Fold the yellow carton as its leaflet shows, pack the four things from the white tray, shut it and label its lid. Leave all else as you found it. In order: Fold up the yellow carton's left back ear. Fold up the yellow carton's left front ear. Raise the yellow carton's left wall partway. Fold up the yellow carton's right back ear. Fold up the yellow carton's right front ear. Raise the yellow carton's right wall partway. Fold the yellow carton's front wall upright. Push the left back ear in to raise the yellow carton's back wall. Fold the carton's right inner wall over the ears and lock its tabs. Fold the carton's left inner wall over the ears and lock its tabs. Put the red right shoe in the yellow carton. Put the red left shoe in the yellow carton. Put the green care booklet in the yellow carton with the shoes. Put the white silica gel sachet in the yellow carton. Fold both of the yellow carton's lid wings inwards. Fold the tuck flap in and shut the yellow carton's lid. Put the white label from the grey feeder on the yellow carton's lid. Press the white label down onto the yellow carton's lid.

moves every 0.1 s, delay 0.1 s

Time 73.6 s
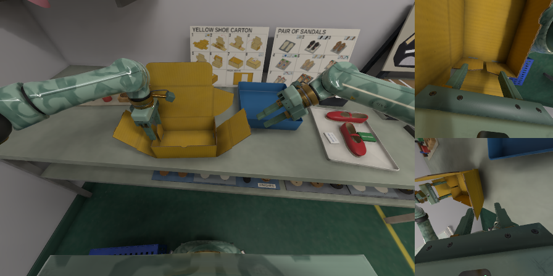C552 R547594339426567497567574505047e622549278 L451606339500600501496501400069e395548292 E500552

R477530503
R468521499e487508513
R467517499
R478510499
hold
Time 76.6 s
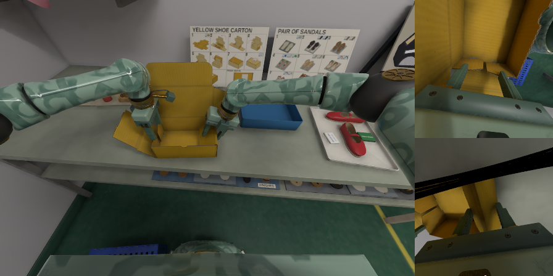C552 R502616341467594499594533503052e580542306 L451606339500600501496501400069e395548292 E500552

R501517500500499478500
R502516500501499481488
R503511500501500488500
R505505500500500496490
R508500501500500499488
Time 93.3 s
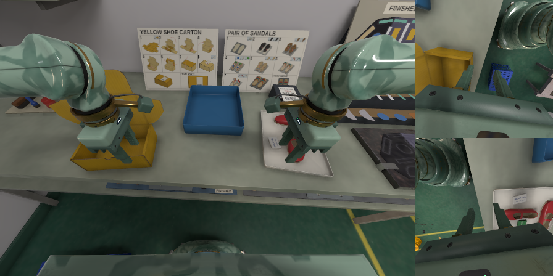C552 R552583301500600500500500600042e616518276 L450583301499600500500500400045e377526277 E500552

B510428496
B511429496
B510431496
B510433496
B509436496
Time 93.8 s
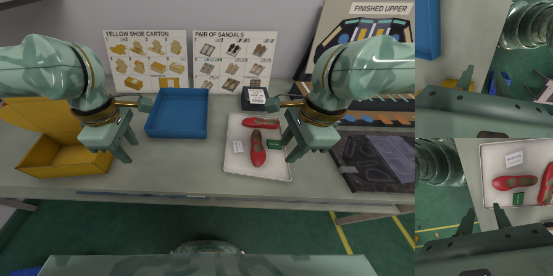C552 R552583301500600500500500600042e616518276 L450583301499600500500500400045e377526276 E500552

B509439496
B508444496
B508449497
B507454498
B506460498
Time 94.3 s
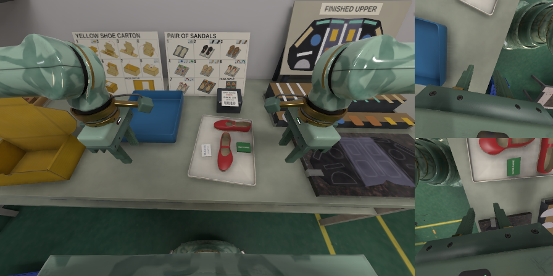C552 R552583301500600500500500600042e617518276 L450583301499600500500500400045e378526277 E500552

B505466498
B504473498
B503480499
B502487499
hold
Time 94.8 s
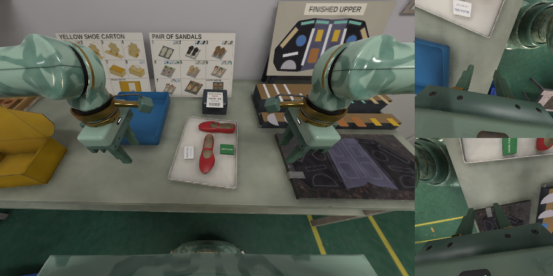C552 R552583301500600500500500600042e619518276 L450583301499600500500500400045e380526277 E500552

hold
hold
hold
hold
R488504518500502500500
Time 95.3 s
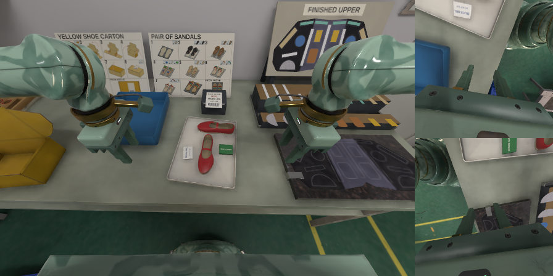C552 R552583301500600500500500600042e620518276 L450583301499600500500500400045e381526277 E500552

R474509537500503500500
R467512547500504500500
R467511547500504500497
R469510546501504500500
R469511546501504501496
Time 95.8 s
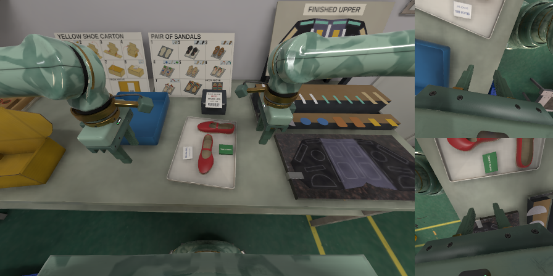C552 R539588320501600499505501600039e606519290 L450583301499600500500500400045e381526277 E500552

R468512547501504501500
R467513547501504500500
R469517544501505500500
R472524541501504501500
R477535534501503501500
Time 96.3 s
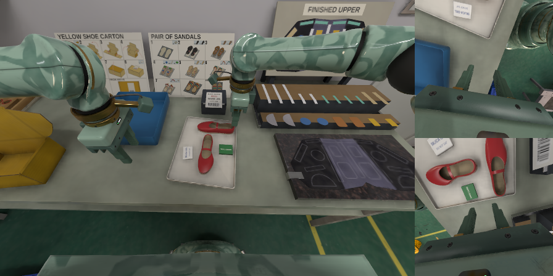C552 R522595344501600499513501599037e583526303 L450583301499600500500500400045e381526277 E500552

R482542526502502500500
R490529515
R496511505
R500501500501501501500
hold
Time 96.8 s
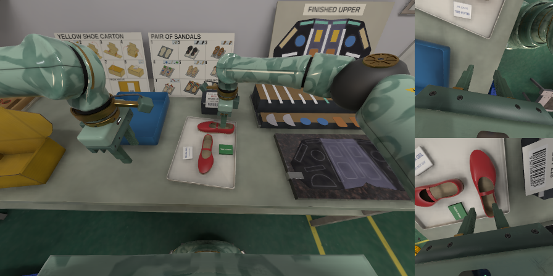C552 R516608353500600500515500599037e570538307 L450583301499600500500500400045e381526277 E500552

R500502500500500500500
R496510498500498500500
R494519496500497500500
R496521497e494510501
R499519499
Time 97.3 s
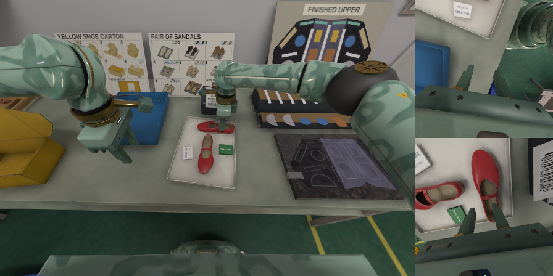C552 R514614352500600500513500599037e569540307 L450583301499600500500500400045e381526277 E500552

R500517500
R500517499500499500463
R500510499
R500503500
hold
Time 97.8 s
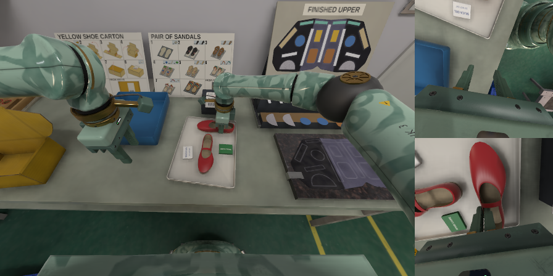C552 R514621352500600499512501599004e567545307 L450583301499600500500500400045e381526277 E500552

R500499500
R500494500
R500484500 L502500501500498500497
R500466500 L514503509500487500500
R501450499 L527507519500475500500
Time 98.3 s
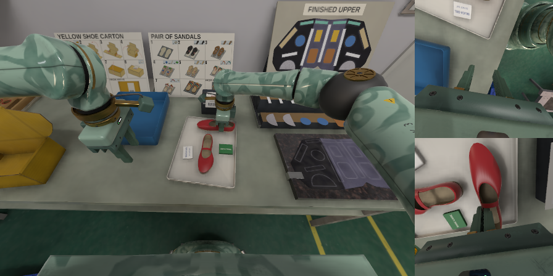C552 R514617352500600500513500599003e568543307 L450584301499600500503500400042e381526277 E500552

R505444493 L535509524500469500500
R511448485500499500500e521463494 L536510525500467500500
R520460472500497500500e534467489 L535510525500467500500
R527473461499497500500e543475485 L535509525500467500496
R532483455499497500500e546482482 L536509525500467500500
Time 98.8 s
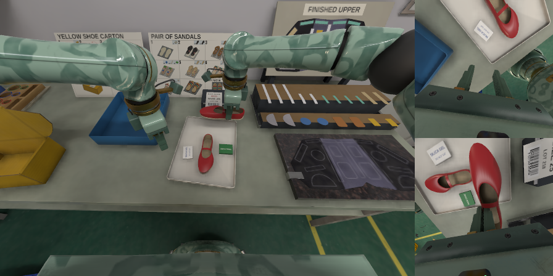C552 R520593344500600501510499600003e578527305 L468589314499600500556500417042e397523291 E500552

R534488453499497500500e546486479 L536510525500467499495
R534489453499496500500e544487476 L535511525500467499500
R533489452499496500500e542491474 L534514524500467500500
R533489452499497500500e541494471 L531519522500467500500
R534490452499497500500e540496468 L528526519501468500500
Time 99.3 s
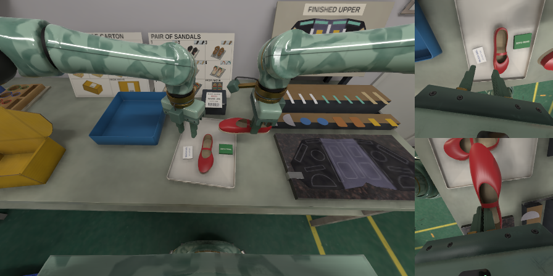C552 R537587321500600501504499600003e601520293 L486595327499600499592500462037e418522301 E500552

R534489453499496500500e537496465 L522533516501476499500
R531490456 L517535512501485499500
R519493471499498499500 L509524506
R507497488 L503509502500498500500
hold
